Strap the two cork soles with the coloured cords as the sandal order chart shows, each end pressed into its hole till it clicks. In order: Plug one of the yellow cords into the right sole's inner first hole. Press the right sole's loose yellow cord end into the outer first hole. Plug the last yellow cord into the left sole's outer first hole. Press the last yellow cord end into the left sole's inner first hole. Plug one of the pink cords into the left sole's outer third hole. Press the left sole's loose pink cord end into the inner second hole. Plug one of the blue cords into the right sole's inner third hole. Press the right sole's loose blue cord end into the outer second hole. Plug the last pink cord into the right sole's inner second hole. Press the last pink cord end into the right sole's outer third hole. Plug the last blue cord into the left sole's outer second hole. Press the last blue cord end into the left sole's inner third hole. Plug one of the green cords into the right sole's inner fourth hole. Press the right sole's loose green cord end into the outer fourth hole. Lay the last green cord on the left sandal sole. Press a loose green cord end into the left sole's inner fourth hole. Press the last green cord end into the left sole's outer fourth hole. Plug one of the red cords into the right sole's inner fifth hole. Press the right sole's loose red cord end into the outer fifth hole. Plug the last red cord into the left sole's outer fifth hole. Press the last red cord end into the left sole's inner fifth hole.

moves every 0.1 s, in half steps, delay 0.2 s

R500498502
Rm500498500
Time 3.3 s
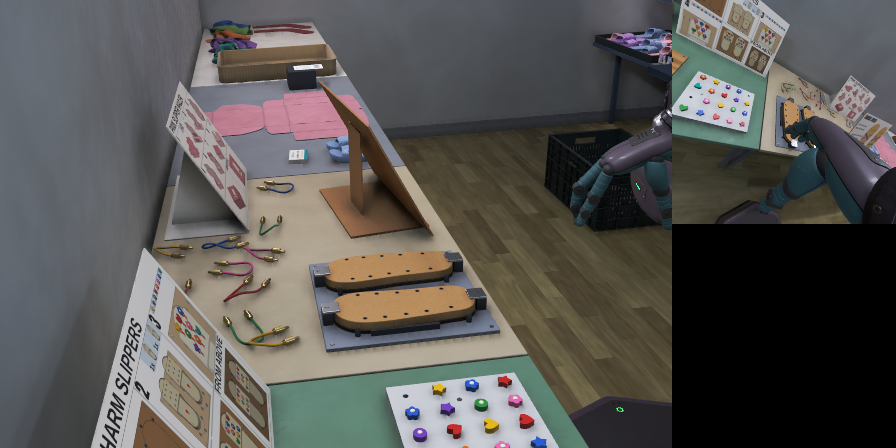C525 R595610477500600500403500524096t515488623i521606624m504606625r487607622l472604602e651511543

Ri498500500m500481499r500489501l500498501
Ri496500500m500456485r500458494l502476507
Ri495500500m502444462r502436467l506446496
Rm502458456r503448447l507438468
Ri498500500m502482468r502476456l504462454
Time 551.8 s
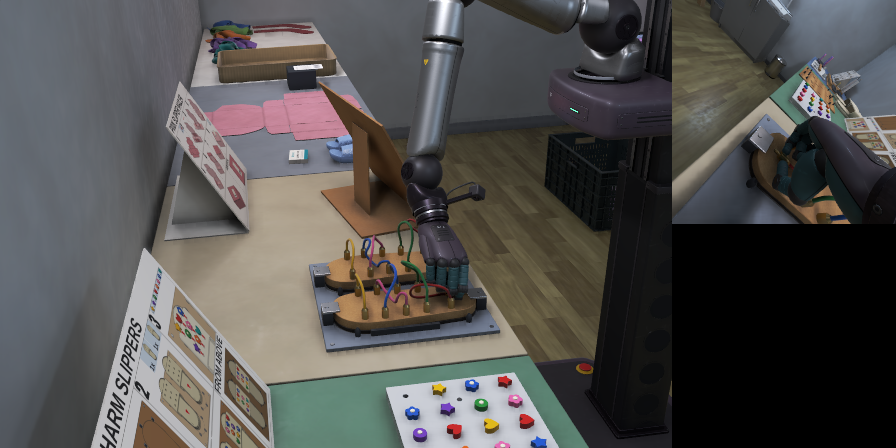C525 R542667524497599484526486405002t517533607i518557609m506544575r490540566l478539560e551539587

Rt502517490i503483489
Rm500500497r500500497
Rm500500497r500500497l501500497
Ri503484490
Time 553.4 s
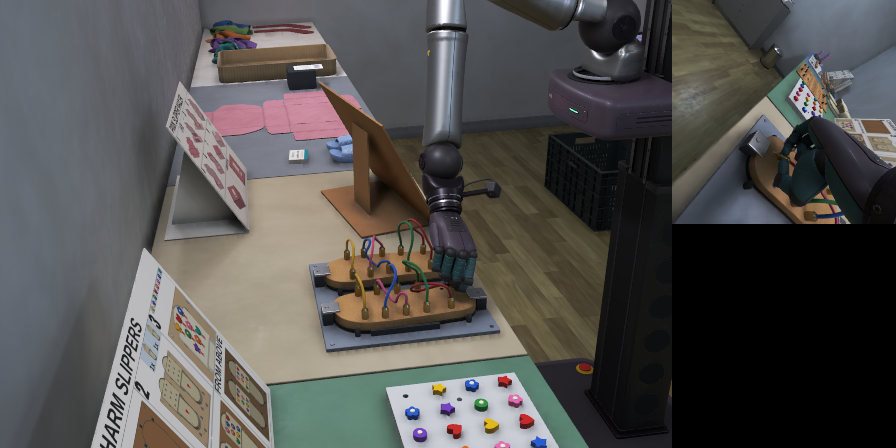C525 R545662524478596484524490403000t517535606i519555609m506545564r490542557l478541551e552532591

R546470516502508548500e576456376
R549470519503510552500
R551472521501508551500
R551476521497506551500
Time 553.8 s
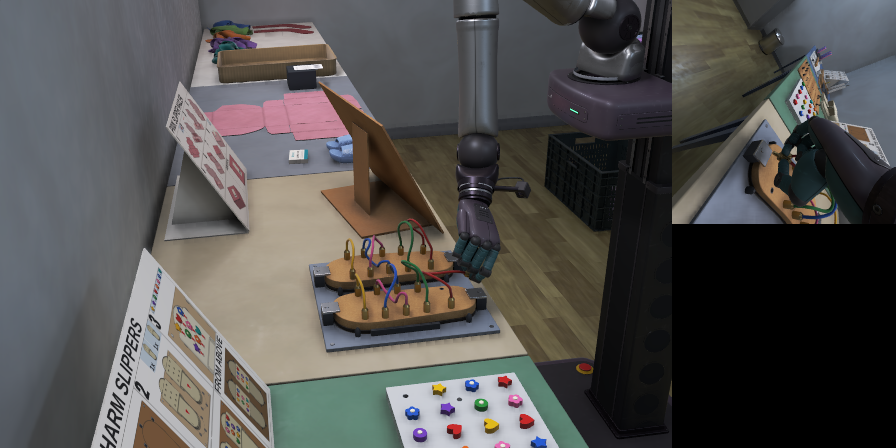C525 R552657526457589486522496403000t517535606i519555609m506545563r490542556l478542551e564524572

R546480524493502550500
R540484525491498549500
R527490526492494547500
R513498525490492545500
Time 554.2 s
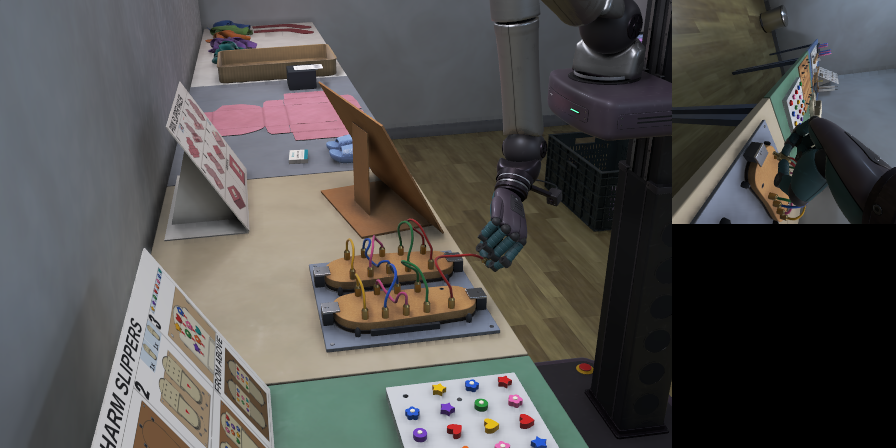C525 R559653529433573486520500402000t517535606i519555609m506545563r490542556l478542551e571528558

R494508525491490541500
R476518523490490537500
R459524520492490529500
R448528513494490519500
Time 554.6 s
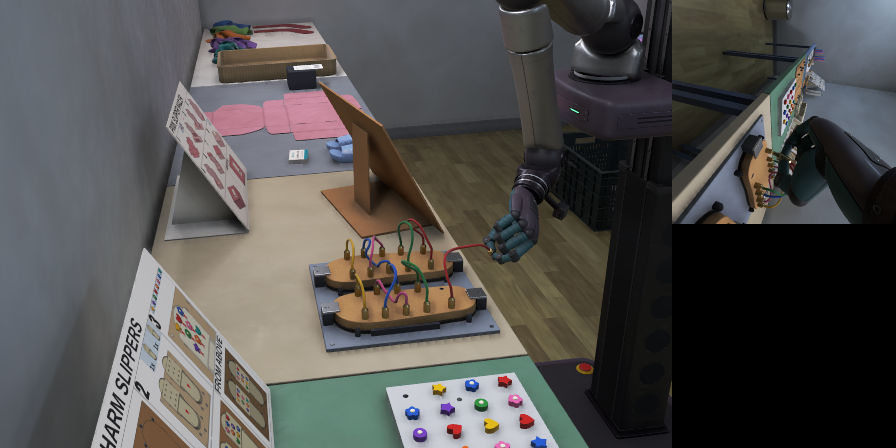C525 R559652533418553480524500403000t517535606i519555609m506545563r490542556l478542551e571541551

R439528507498492510500
R433526500500494500500
R433520489502494492500
R435512480503494486500
